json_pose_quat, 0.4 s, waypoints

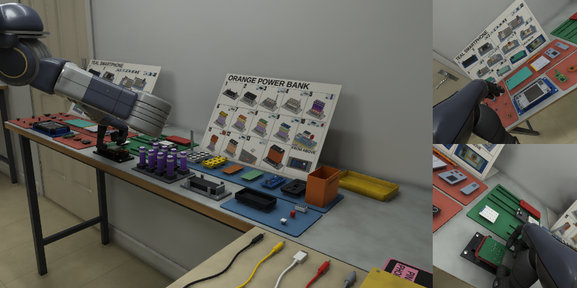R 374 -90 27, 0 8 -100, 100 0 0, 22, tips 17 20 107, 17 71 108, 6 43 68, -10 41 60, -21 40 55. L 267 393 236, 0 0 -100, -100 0 0, 96, tips 15 12 123, 21 -106 124, 4 -106 125, -13 -107 122, -28 -104 102. Base. Camera -256 -1059 385, 74 61 -29, 64 -76 3
{"right": {"position": [0.374, -0.090, 0.027], "rotation": [0.028, -0.706, -0.707, -0.026], "gripper": 0.022, "thumb": [0.017, 0.020, 0.107], "index": [0.017, 0.071, 0.108], "middle": [0.006, 0.043, 0.068], "ring": [-0.010, 0.041, 0.060], "little": [-0.021, 0.040, 0.055]}, "left": {"position": [0.267, 0.393, 0.236], "rotation": [0.001, 0.707, -0.707, 0.000], "gripper": 0.096, "thumb": [0.015, 0.012, 0.123], "index": [0.021, -0.106, 0.124], "middle": [0.004, -0.106, 0.125], "ring": [-0.013, -0.107, 0.122], "little": [-0.028, -0.104, 0.102]}, "base": [0.000, 0.000, 0.000]}

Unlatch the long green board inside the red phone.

{"right": {"position": [0.374, -0.089, 0.024], "gripper": 0.007, "thumb": [0.017, 0.025, 0.106], "index": [0.018, 0.066, 0.106], "ring": [-0.010, 0.041, 0.059]}, "left": {"position": [0.268, 0.393, 0.236]}}
